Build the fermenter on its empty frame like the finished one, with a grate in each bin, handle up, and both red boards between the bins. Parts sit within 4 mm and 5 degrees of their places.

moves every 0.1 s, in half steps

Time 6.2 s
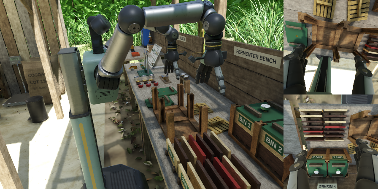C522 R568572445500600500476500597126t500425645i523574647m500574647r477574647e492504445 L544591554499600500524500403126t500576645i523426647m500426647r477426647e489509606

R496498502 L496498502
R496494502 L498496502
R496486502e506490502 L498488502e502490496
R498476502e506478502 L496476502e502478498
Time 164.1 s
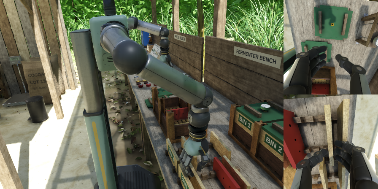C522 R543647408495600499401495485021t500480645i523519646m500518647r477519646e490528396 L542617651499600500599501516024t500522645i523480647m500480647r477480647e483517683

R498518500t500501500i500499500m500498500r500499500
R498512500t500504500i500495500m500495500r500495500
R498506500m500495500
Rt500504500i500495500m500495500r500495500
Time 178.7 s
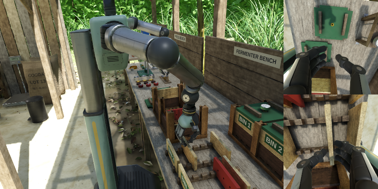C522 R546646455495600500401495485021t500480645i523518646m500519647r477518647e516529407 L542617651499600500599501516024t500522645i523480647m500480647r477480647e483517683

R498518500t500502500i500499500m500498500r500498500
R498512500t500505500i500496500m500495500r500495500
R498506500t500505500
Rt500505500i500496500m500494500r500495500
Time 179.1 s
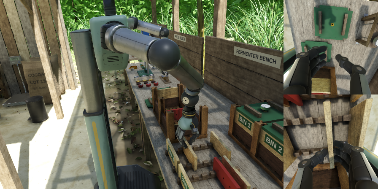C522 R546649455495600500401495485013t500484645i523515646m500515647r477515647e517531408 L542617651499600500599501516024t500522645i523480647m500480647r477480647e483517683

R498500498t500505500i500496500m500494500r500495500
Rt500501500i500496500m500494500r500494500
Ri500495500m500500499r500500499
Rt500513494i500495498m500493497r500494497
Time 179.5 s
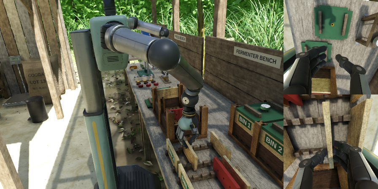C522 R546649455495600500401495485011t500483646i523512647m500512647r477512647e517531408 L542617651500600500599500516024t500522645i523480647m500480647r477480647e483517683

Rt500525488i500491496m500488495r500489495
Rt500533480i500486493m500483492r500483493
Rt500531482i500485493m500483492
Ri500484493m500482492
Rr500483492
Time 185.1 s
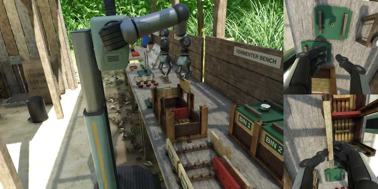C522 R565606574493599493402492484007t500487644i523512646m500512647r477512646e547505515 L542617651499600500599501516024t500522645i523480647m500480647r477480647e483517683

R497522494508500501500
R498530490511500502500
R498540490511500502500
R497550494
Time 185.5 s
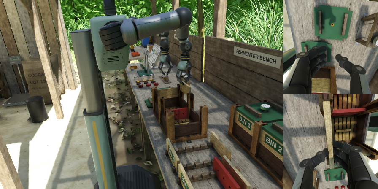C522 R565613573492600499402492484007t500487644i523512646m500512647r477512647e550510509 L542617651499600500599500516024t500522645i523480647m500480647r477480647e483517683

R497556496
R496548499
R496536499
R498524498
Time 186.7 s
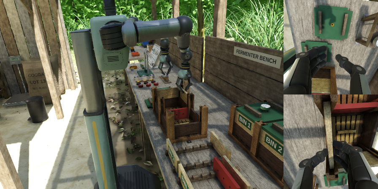C522 R565626573492600500402492484010t500485645i523513647m500513647r477513647e550518511 L542617651499600500599500516024t500522645i523480647m500480647r477480647e483517683

Rt500500499i500501500m500501500r500501500
R498494498t500500499i500501500m500501500r500501500
R497478496t500496500i500505500m500505500r500505500
R497458494t500495500
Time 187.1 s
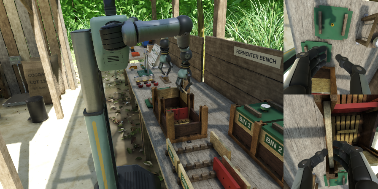C522 R565624573492600499402492484014t500483645i523515647m500515647r477515647e550517510 L542617652499600500599501516024t500522645i523480647m500480647r477480647e483517683

R495440483
R492434465t500498500e508450462
R488454433e513454435
R484476409e516472416
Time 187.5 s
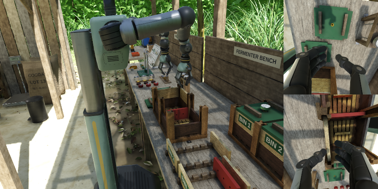C522 R563613566493600500402493484021t500479645i523519647m500519647r477518647e552507501 L542617652500600500599500516024t500522645i523480647m500480647r477480647e483517683

R481490394
R480496390
R478500388
R476500388
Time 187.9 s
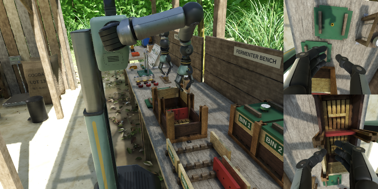C522 R559612542493600500402493484021t500479645i523519647m500519647r477518647e554505478 L542617651499600500599501516024t500522645i523480647m500480647r477480647e483517683

R478498390e489488404
R478498388e483488402
R478500388e476492401
R480500388e468492402
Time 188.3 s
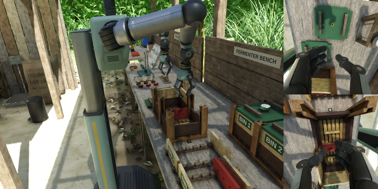C522 R555612518493600500402493484021t500479645i523519647m500519647r477518647e550502455 L542617651500600500599500516024t500522645i523480647m500480647r477480647e483517683

R480498390e463494405
R478498388500502498500e453496405
R478500388e446506404
R478502390e437528397
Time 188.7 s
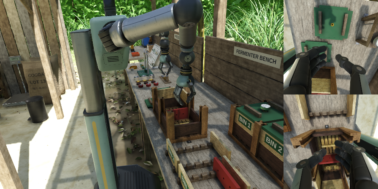C522 R550612494494600500401494485021t500479645i523519647m500519647r477518647e539502433 L542617651499600500599501516024t500522645i523480647m500480647r477480647e483517683

R478506388e430532403
R478514386
R480516390e419534421
R479522392e414544428
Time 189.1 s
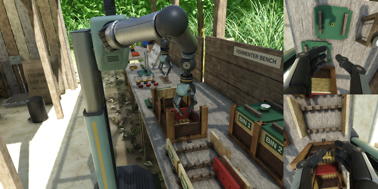C522 R546614473494600500401494485021t500479645i523519647m500519647r477518647e522509412 L542617651499600500599500516024t500522645i523480647m500480647r477480647e483517683

R479528394
R479532394
R480534396e415538456
R480536398e421540465
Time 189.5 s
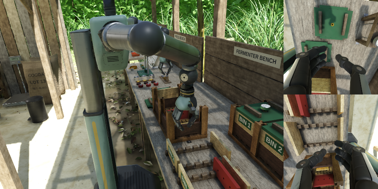C522 R542620450494600500401494485021t500479645i523519647m500519647r477518647e501518400 L542617651499600500599500516024t500522645i523480647m500480647r477480647e483517683

R480538398e422534475
R480538400
R480538400
R480538398
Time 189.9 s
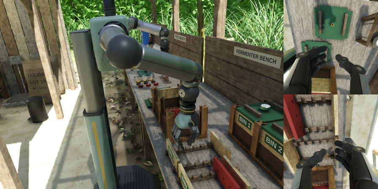C522 R537630425494600500401494485021t500479645i523519647m500519647r477518647e485524395 L542617651499600500599501516024t500522645i523480647m500480647r477480647e483517683

R481538404
R485536415
R490532443
R492526469
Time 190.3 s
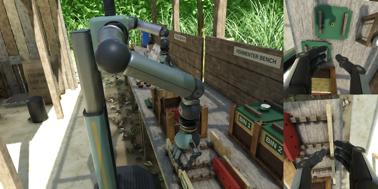C522 R534638407494600500401494485021t500479645i523519647m500519647r477518647e479526394 L542617651500600500599500516024t500522645i523480647m500480647r477480647e483517683

R496516487
hold
R498500500500500498500
hold
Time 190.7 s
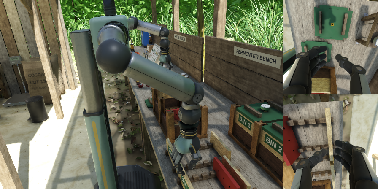C522 R534641405495600500401495485021t500479645i523519647m500519647r477518647e479526394 L542617651499600500599501516024t500522645i523480647m500480647r477480647e483517683

hold
hold
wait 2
R498498502
R499498504
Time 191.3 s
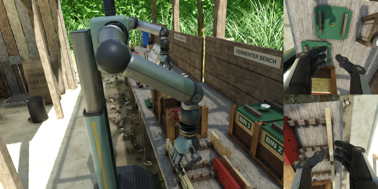C522 R534641405495600500401495485021t500479645i523519647m500519647r477518647e479526394 L542617651499600500599501516024t500522645i523480647m500480647r477480647e483517683

hold
hold
hold
R498508498
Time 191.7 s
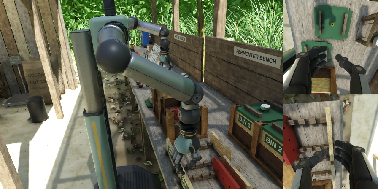C522 R534641406495600500401495485021t500479645i523519647m500519647r477518647e479526394 L542617651499600500599500516024t500522645i523480647m500480647r477480647e483517683

R498520498
R498524498
R496524499
R496520501
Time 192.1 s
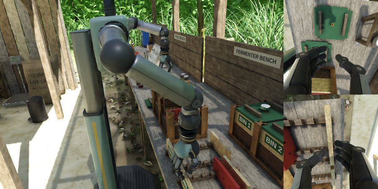C522 R533646405495600500401495485021t500479645i523519647m500519647r477518647e482526394 L542617651499600500599501516024t500522645i523480647m500480647r477480647e483517683

R498518500t500502500i500498500m500497500r500497500
R498512500t500505500i500495500m500494500r500494500
hold
R498500502t500505500i500495500m500494500r500494500
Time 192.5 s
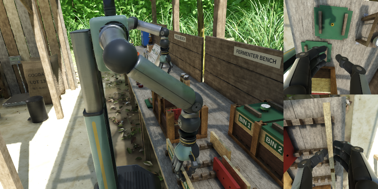C522 R534649405495600500401495485013t500483645i523515647m500514647r477514647e484526395 L542617651499600500599501516024t500522645i523480647m500480647r477480647e483517683

Rt500505500i500495500m500494499r500494499
Rt500499500i500495500m500498499r500499499
Ri500495500
Rt500507497i500497498m500496498r500496498
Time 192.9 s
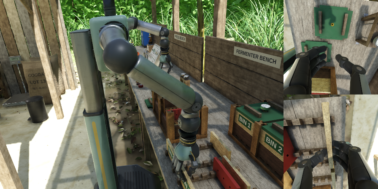C522 R534649405495600500401495485012t500482645i523512647m500512647r477512647e484526395 L542617651499600500599500516024t500522645i523480647m500480647r477480647e483517683

Rt500521491i500493496m500490496r500489496
Rt500531484i500487494m500484494r500484494
Rt500532482i500485493m500482493r500483493
Rt500530482i500484493m500482492r500482492
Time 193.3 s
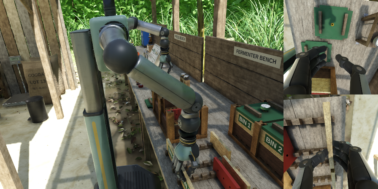C522 R534649405495600500401495485008t500486644i523512646m500511647r477511646e484526395 L542617651499600500599501516024t500522645i523480647m500480647r477480647e483517683

R498498500
R498496500t500529483
R498478500
R498456500
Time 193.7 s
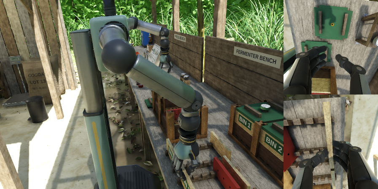C522 R533646405495600500401495485007t500486644i523512646m500511647r477511646e483526395 L542617651499600500599501516024t500522645i523480647m500480647r477480647e483517683

R500430500
R501408504
R508400521
R518408542
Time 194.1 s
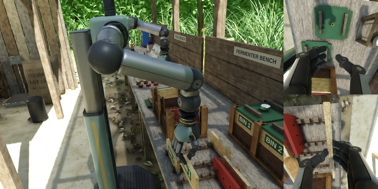C522 R535627408495600500401496485007t500486644i523512646m500511647r477511646e474526393 L542617651500600500599500516024t500522645i523480647m500480647r477480647e483517683

R530426566
R535444583
R537454595
R534456598498500500500
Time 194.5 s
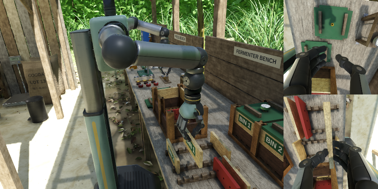C522 R543615426495600499401495485007t500486644i523512646m500511647r477511646e484523395 L542617651499600500599501516024t500522645i523480647m500480647r477480647e483517683

R527458597
R524458599
R522458600500500500500e585464534
R520458602498500500500e590444539
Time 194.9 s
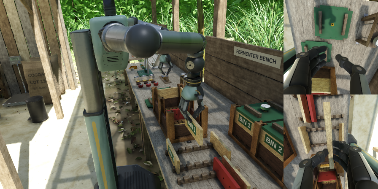C522 R549606448495600498401495485007t500486644i523512646m500511647r477511646e501518399 L542617651499600500599500516024t500522645i523480647m500480647r477480647e483517683

R516460601e591432553
R512464603e586434560
R508468604500502498500e581438569
R503474607e578452574
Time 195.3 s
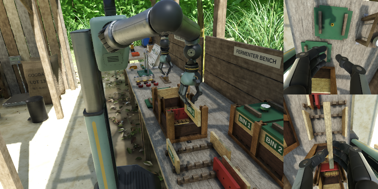C522 R552600468495600497401495485007t500486644i523512646m500511647r477511646e519503412 L542617651499600500599501516024t500522645i523480647m500480647r477480647e483517683

R497482608500500500500
R493486609
R489492608498500500500e568460600
R484496606e562460607
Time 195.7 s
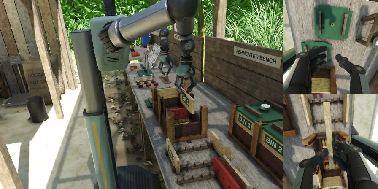C522 R551597492495600496401494485007t500486644i523512646m500511647r477511646e536496431 L542617651499600500599501516024t500522645i523480647m500480647r477480647e483517683

R478496607e553476602
R472498605500500500500t500528484m500481491r500481491
R468498603
R465496602500500498500
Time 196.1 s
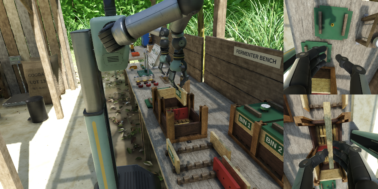C522 R545597518495600494401494486007t500486644i523512646m500511647r477511646e546493454 L542617652499600500599501516024t500522645i523480647m500480647r477480647e483517683

R461496600
R455498599e517500609
R450498596500500500500
R448496595
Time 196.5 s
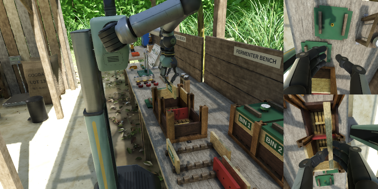C522 R535596541496600493401495486007t500486644i523512646m500511647r477511646e551493478 L542617652499600500599501516024t500522645i523480647m500480647r477480647e483517683

R445498593500500500500
R443498589
R442500583498500498500
R444502573
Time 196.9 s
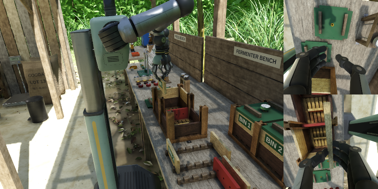C522 R523597560496600492401495486007t500486644i523512646m500511647r477511646e549495500 L542617651499600500599501516024t500522645i523480647m500480647r477480647e483517683

R458508552
R477512529
R490508510
hold
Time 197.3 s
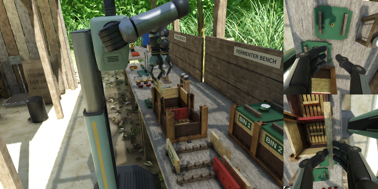C522 R519599567496600492401495486007t500486644i523512646m500511647r477511646e547497510 L542617652499600500599500516024t500522645i523480647m500480647r477480647e483517683

R497500496
hold
hold
hold
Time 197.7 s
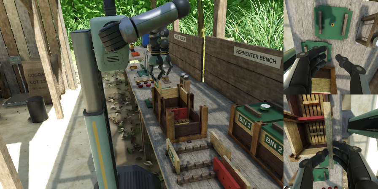C522 R519599566496600492401495486007t500486644i523512646m500511647r477511646e547498510 L542617651499600500599501516024t500522645i523480647m500480647r477480647e483517683

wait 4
R497498496
hold
hold
R493502497500498502500e498496502
R489506496500496502500
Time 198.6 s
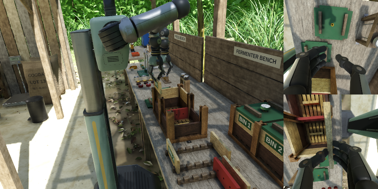C522 R519599566496600492401495486007t500486644i523512646m500511647r477511646e547497510 L542617651499600500599501516024t500522645i523480647m500480647r477480647e483517683

R489510496
R493512497
R498514498
R498516500
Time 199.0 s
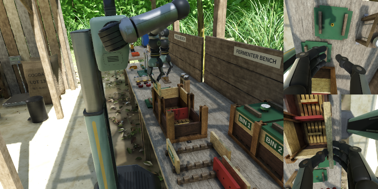C522 R517602566495600492401494484007t500486644i523512646m500511647r477511646e547499511 L542617651499600500599500516024t500522645i523480647m500480647r477480647e483517683

R497520505t500528485m500480490
R497524507502500500500
R498524500504500501500
R499524494508500501500
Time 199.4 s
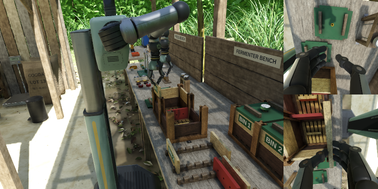C522 R518608567495600493401494484007t500486644i523512646m500511646r477511646e548503512 L542617651499600500599501516024t500522645i523480647m500480647r477480647e483517683

R498530490510500500500
R497538492511500502500
R499548494
R497556496
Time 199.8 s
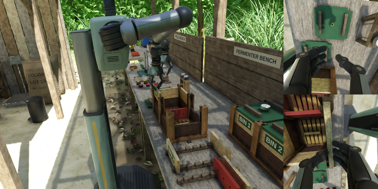C522 R518616565494600499402494484007t500486644i523511646m500511646r477511646e550509509 L542617651499600500599501516024t500522645i523480647m500480647r477480647e483517683

R498550498
R498536498
R498524498
R498516498
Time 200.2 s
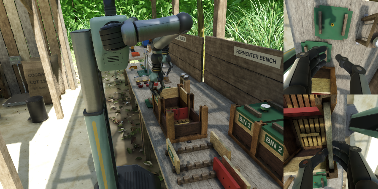C522 R518625565494600499402494484007t500486644i523512646m500511646r477511646e550515510 L542617652499600500599501516024t500522645i523480647m500480647r477480647e483517683

R498508498
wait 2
Rt500515494i500492497m500490496r500490496
R498500498t500499500i500499500m500499500r500499500
Ri500501500m500501500r500501500
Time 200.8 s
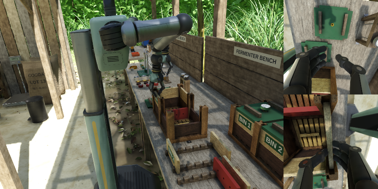C522 R518626565494600499402494484009t500485645i523512647m500511647r477511646e550516510 L542617651499600500599500516024t500522645i523480647m500480647r477480647e483517683

hold
Rt500500499i500501500m500501500r500501500
R498496498i500501500m500501500r500501500
R497480496t500496500i500505500m500505500r500505500
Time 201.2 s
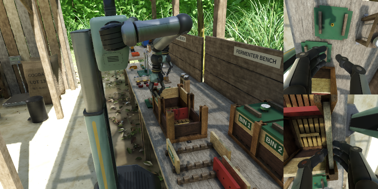C522 R518626566494600499402494484012t500483645i523513647m500513647r477513647e550516511 L542617652499600500599501516024t500522645i523480647m500480647r477480647e483517683

R499460494t500495500i500505500m500506500r500506500
R503444485t500495500e502456479
R509438468t500498500
R519452444t500501500
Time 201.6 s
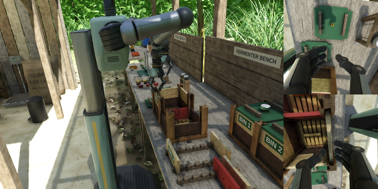C522 R519615563494600499402494484022t500478645i523518647m500519647r477518647e551508505 L542617652499600500599501516024t500522645i523480647m500480647r477480647e483517683

R528474418t500501500
R534490405
R537496398
R534498396e502484398
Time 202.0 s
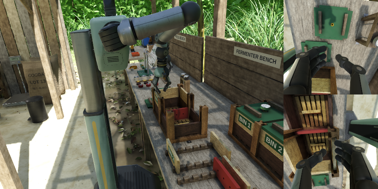C522 R526612543494600500402494484022t500479645i523518647m500519647r477519647e554504485 L542617651499600500599501516024t500522645i523480647m500480647r477480647e483517683

R534498396
R534500396
R534500396
R535498398
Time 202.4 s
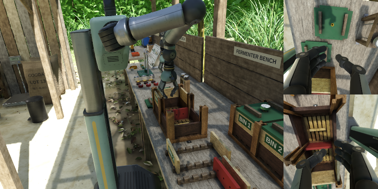C522 R534612521494600500402494484022t500479645i523518647m500519647r477519647e551501460 L542617651499600500599500516024t500522645i523480647m500480647r477480647e483517683

R536498396e463490397
R536500396e458490398
R535500398e452512399
R537500398e445526396
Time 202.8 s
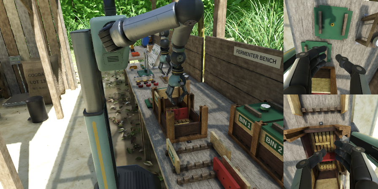C522 R542612499494600500402494484022t500479645i523518647m500519647r477519647e541501437 L542617651500600500599500516024t500522645i523480647m500480647r477480647e483517683

R534502396e444522412
R535506398e444524423
R535512398e440534425
R535518400
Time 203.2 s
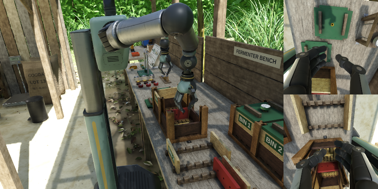C522 R550614476494600500401494484022t500479645i523518647m500519647r477519647e528507418 L542617651499600500599501516024t500522645i523480647m500480647r477480647e483517683

R535520400
R536526402
R534532405e462532466
R534536405e471534477
